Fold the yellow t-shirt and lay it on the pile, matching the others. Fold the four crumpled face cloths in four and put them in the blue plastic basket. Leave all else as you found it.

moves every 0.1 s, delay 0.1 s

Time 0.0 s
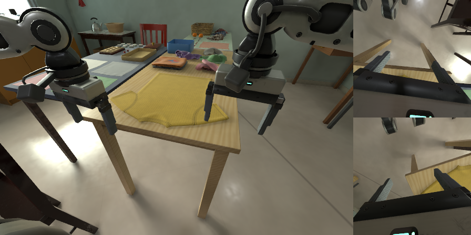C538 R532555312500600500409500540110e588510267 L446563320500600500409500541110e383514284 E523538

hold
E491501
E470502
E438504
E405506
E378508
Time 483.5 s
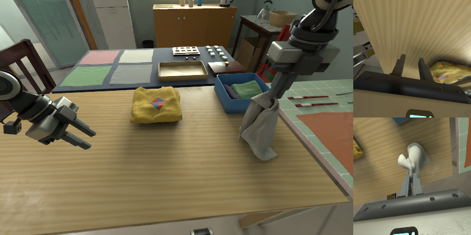C545 R565556325501600501600499494007e615511274 L435587312542591502494500600034e372535251 E494546

R490477497500498501500
R489478496
R487479496500499500500
R485480497501499500500
R483481497
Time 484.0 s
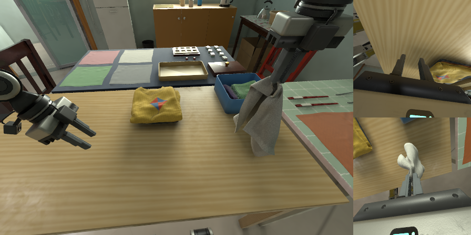C545 R558544323500600502600500496007e611506276 L435587312542591502494500600034e372535251 E494546

R481481496500498500500
R477481496e486484507 L501500500501500498500
R475482496500498501500e484483507 L502499500501500496500
R475484496 L503498499500500494500
R474485496501499500500 L504498499500500492500
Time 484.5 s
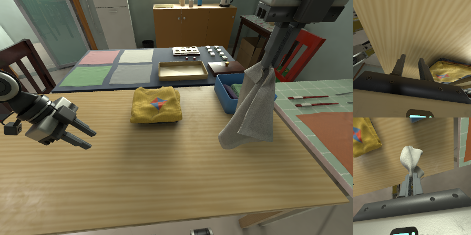C545 R547533321500600502600500499007e604498280 L436587312545589503494500600034e372535250 E494546

R474487496501499500500 L505498499501500491500
R474489496 L505497499501500490500
R475493497500498500500 L506497499501500489500
R476496497 L506497499501500488500
R477499497 L506497499501500487500
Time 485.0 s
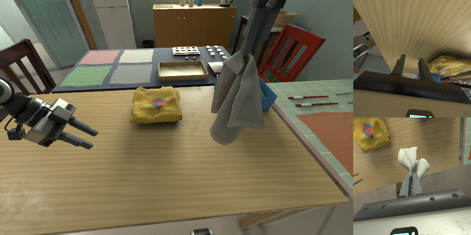C545 R533527319500600503600500500007e594491285 L438586311560580504494500600034e370536246 E494546

R477500497500499501500 L507496499501500487500
R476502497500498501500 L507496498501500487500
R475503497 L507497498501500486500
R475503497500498500500 L507497499501500486500
R475503497e480492505 L507497498501500487500
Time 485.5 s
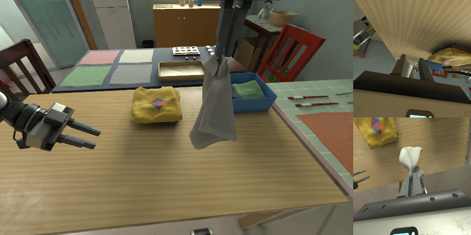C545 R520527318500600503600500503007e585488289 L442584310578563505494500600034e370538243 E494546

R475504497 L507497498501500488500
R476504497501499500500 L506497498501500488500
R477505498500498500500 L506497499501500489500
R479505498 L506497499501500490500
R482504498500499501500 L505497499501500491500
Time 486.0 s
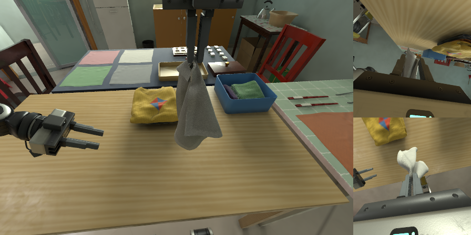C545 R507529316500600503600500505007e574486293 L446582309590543505494500600034e370541241 E494546

R485503498 L504498499501500492500
R488503498500499500500 L503499499500500494500
R491503499 L502499500500500496500
L501499500
R499500500
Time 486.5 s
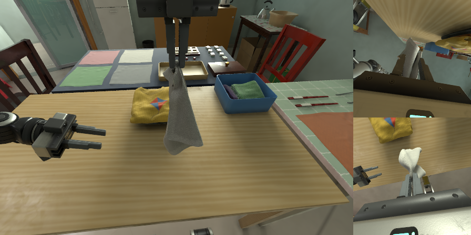C545 R499531316500600503600500506007e568486295 L448581309595531506494500600034e370543241 E494546

hold
hold
hold
hold
hold
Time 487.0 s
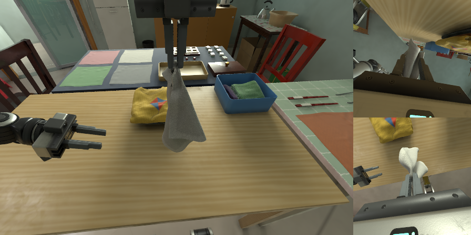C545 R499531316500600503600500506007e568486295 L448581309595531506494500600034e370543241 E494546

hold
hold
hold
hold
hold
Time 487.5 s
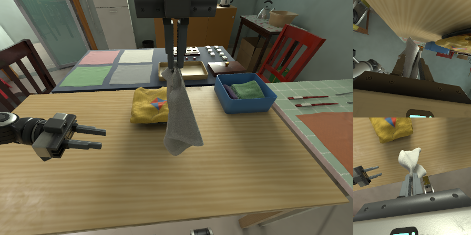C545 R499531316500600503600500506007e568486295 L448581309595531506494500600034e370543241 E494546

hold
hold
hold
hold
hold
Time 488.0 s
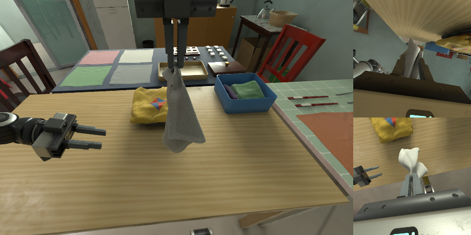C545 R499531316500600503600500506007e568486295 L448581309595531506494500600034e370543241 E494546

hold
hold
hold
hold
hold
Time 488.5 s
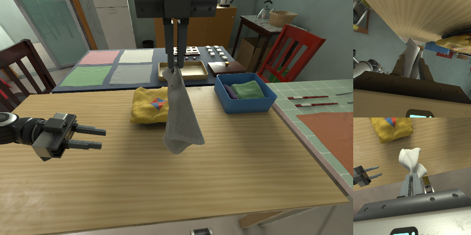C545 R499531316500600503600500506007e568486295 L448581309595531506494500600034e370543241 E494546

hold
hold
hold
hold
hold
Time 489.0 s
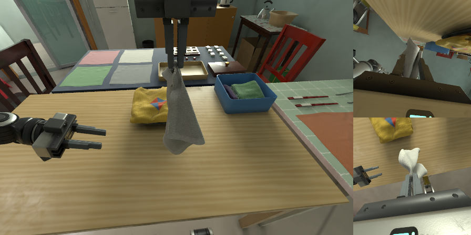C545 R499531316500600503600500506007e568486295 L448581309595531506494500600034e370543241 E494546

hold
hold
hold
hold
hold
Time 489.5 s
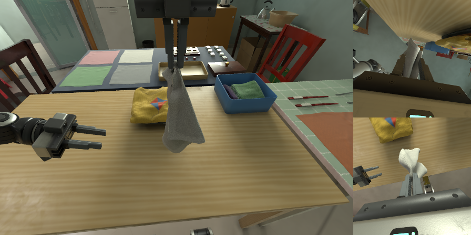C545 R499531316500600503600500506007e568486295 L448581309595531506494500600034e370543241 E494546

hold
hold
hold
hold
hold
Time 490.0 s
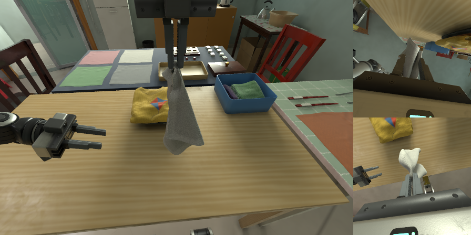C545 R499531316500600503600500506007e568486295 L448581309595531506494500600034e370543241 E494546

hold
hold
hold
hold
hold
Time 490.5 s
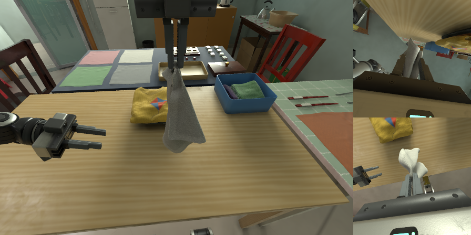C545 R499531316500600503600500506007e568486295 L448581309595531506494500600034e370543241 E494546

hold
hold
hold
hold
hold
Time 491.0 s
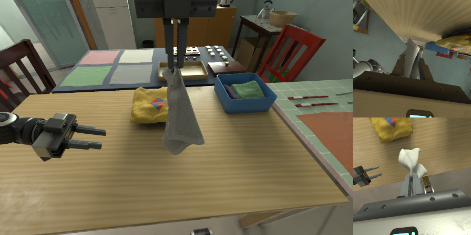C545 R499531316500600503600500506007e568486295 L448581309595531506494500600034e370543241 E494546

hold
hold
hold
hold
hold
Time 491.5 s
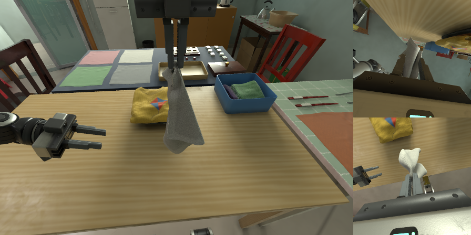C545 R499531316500600503600500506007e568486295 L448581309595531506494500600034e370543241 E494546

hold
hold
hold
hold
L501500500
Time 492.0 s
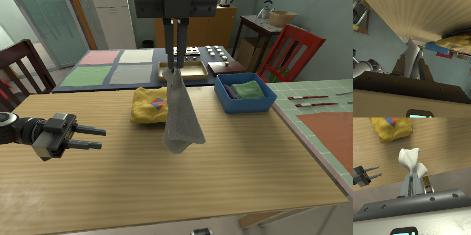C545 R499531316500600503600500506007e568486295 L448581309595531506494500600034e370543241 E494546

L504500503500500499500
L508501506501500498497
L512501509502500497500
L516501511502500496500
L519501513502500495500
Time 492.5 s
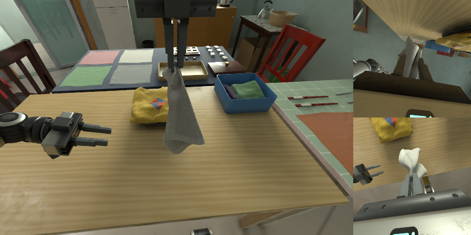C545 R499531316500600503600500506007e568486295 L452582312596527506494498600031e371545244 E494546

L520501515503500495500e510520515
L521501516503501495500e512524515
L522502516503501495497e514524516
R500500500 L523502517503500495497e515523515
L523501517503500494500e517524514
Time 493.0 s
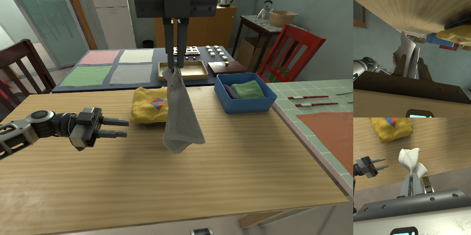C545 R499531316500600503600500506007e568486295 L463582320598518506495494600028e377556253 E494546

L522501516503500494500e519525513
L520501514503500495500e519523512
L518501513503500496500e518520510
L516501511502500497500e518518508
L512501509501500497500e515514506
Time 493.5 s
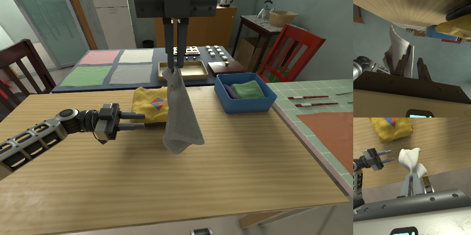C545 R499531316500600503600500506007e568486295 L475583328600508506495489599028e387568260 E494546

L508501506501500498500e511510504
L504501503501500499500
hold
L500500500
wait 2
L504500500
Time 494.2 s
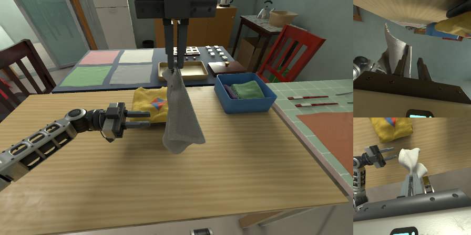C545 R499531316500600503600500506007e568486295 L478583330600505506495488599028e393573261 E494546

L509500500500500500497
L514500499
L516501499
L517501499
L518501499
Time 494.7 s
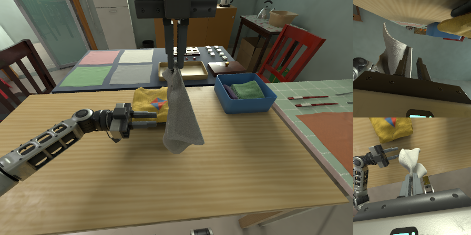C545 R499531316500600503600500506007e568486295 L484584330600505506495488599025e395574263 E494546

L517500500
L516500500
L514501500e504500506
L513501501500500500497
L513500501
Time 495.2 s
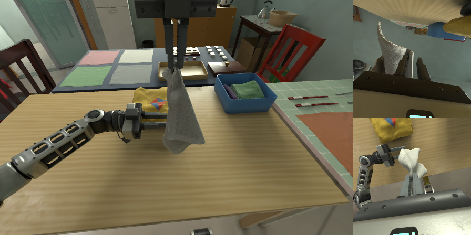C545 R499531316500600503600500506007e568486295 L493584329600505506495488599025e398576265 E494546

L513501500
L511500500
L510500501
L508501501
L505501500
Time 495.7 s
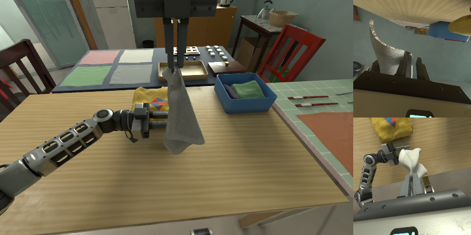C545 R499531316500600503600500506007e568486295 L499584330600505506495488599022e402577268 E494546

L503500500
L501500500
hold
L499500500500500500477
hold
L500500500
hold
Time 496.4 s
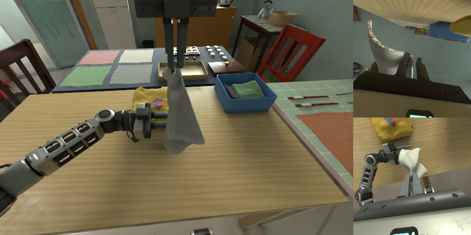C545 R499531316500600503600500506007e568486295 L500584330600505506495488599022e402577268 E494546

hold
hold
hold
hold
hold
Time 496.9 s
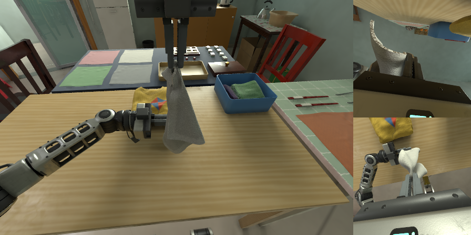C545 R499531316500600503600500506007e568486295 L500584330600505506495488599002e402577268 E494546

hold
hold
hold
hold
hold
hold
